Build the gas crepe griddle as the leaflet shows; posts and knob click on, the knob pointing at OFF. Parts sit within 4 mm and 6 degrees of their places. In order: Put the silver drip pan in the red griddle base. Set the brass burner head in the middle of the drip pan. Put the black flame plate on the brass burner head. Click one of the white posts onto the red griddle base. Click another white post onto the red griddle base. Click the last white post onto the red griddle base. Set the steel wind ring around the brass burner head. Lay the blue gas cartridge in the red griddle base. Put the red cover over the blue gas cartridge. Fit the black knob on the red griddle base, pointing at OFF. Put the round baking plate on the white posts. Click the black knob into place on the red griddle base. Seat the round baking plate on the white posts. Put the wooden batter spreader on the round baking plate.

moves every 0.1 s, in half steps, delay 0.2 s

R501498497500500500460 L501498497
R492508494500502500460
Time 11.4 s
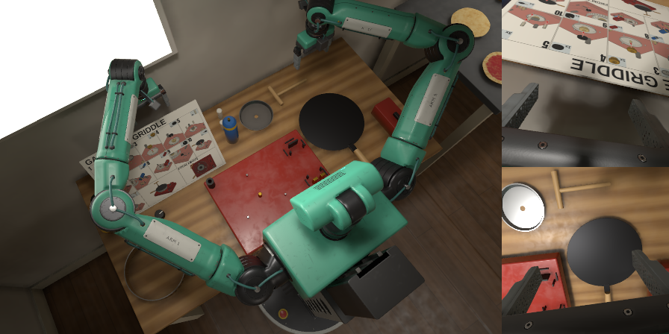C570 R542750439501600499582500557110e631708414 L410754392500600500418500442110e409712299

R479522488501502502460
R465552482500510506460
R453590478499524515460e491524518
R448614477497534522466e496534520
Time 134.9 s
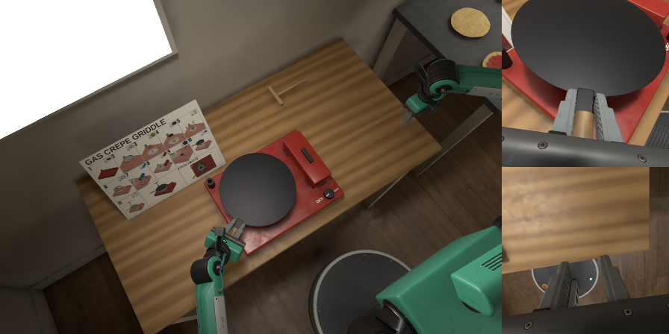C570 R622765389501600499585500552036e714717374 L480786308534560572589504455022e481753177

hold
hold
L508494499506502492500
L510500499506504487500
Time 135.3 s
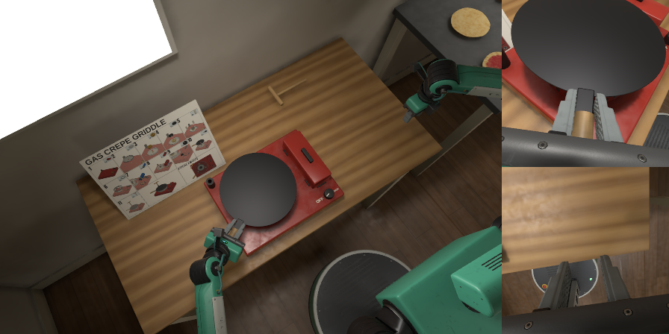C570 R622765389501600499585500552036e714717374 L480786308536559573589502454022e481753177

L508504499507502489500
L504504499
L504504499
L505506496
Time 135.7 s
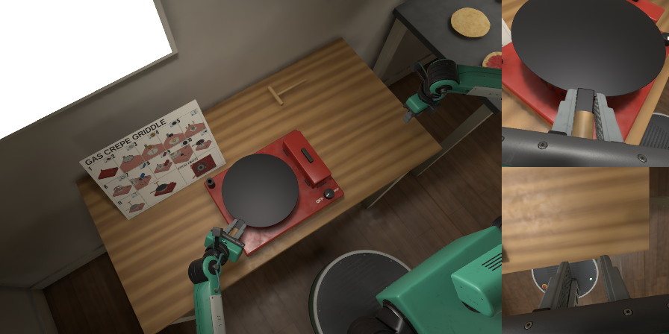C570 R622765389501600499585500552036e714717374 L481788308539558571588498453022e480753178

L506512498
L506514498
L506504498
hold
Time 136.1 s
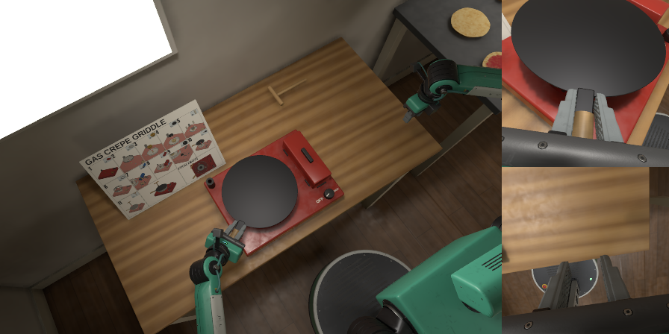C570 R622765389501600499585500552036e714717374 L481792308539558571588498453022e480753178

hold
R487492485500500500516 L504486499
R467490469 L504480499
R444510451500498500500 L504470499
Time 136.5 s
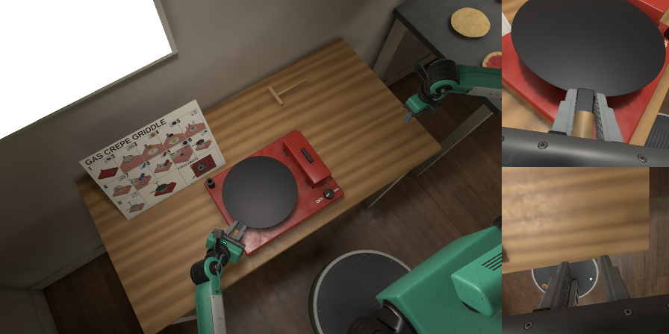C570 R622765389500600499586500552040e713717375 L481793308539558572588498453022e480753178

R429532439500496500500e434486516 L506464498
R423544433501494502500e421486516 L504460499
R420550430501492502500e413492518 L504460499
R417552428501492502500e403496517 L506460500
